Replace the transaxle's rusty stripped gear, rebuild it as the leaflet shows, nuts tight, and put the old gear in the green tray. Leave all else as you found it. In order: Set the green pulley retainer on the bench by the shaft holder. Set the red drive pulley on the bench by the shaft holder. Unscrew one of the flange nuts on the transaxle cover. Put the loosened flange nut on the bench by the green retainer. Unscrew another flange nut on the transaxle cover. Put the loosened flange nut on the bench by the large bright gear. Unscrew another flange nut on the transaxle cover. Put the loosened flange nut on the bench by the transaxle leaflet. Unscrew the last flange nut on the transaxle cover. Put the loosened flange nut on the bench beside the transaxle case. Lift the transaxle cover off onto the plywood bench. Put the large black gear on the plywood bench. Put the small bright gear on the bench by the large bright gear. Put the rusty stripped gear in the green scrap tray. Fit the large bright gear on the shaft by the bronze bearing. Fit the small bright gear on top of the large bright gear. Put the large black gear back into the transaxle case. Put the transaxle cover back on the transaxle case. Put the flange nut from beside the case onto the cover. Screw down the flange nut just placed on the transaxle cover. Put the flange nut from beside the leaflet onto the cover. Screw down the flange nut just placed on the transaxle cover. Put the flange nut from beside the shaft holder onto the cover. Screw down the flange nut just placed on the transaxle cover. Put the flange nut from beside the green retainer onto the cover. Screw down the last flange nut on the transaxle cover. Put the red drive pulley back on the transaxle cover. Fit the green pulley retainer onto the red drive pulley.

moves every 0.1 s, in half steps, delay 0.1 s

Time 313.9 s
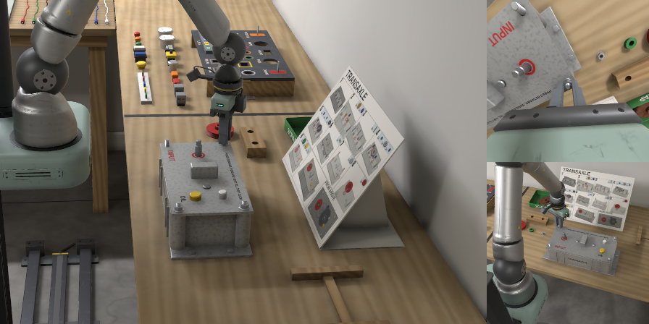C527 R499712690500600500537500593016e439586694

R500502502500614500500e498506540
R500502500500614500500
R500502500500614500500
R500502500500614500500
R500502500500614500500
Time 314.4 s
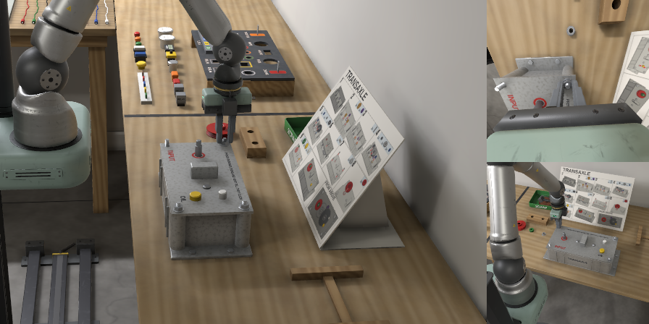C527 R499712691500600500598500521016e438588704

R500502500500614500500
R500502500500614500500
R500502500500588500511
R500502500500540500500
hold
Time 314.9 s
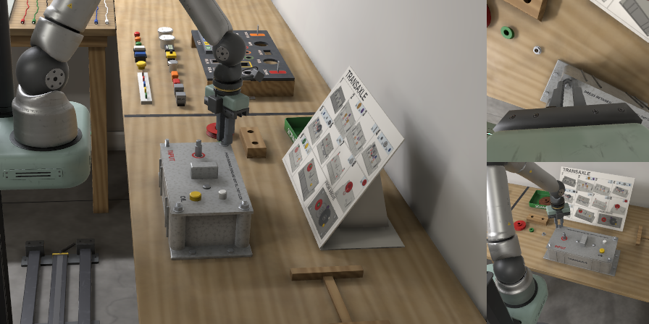C527 R499712691500600500561500421018e438591713

hold
R500500500500474500500
R500500500500428500500
R500498500500396500500
R500498500500388500500
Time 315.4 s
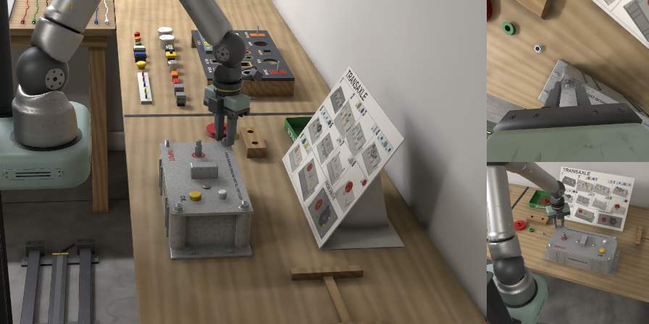C527 R499712691500600500577500436027e438590711

R500500500500386500500
R500500500500386500500
R500500500500388500500
R500500500500388500500
R500500500500388500500
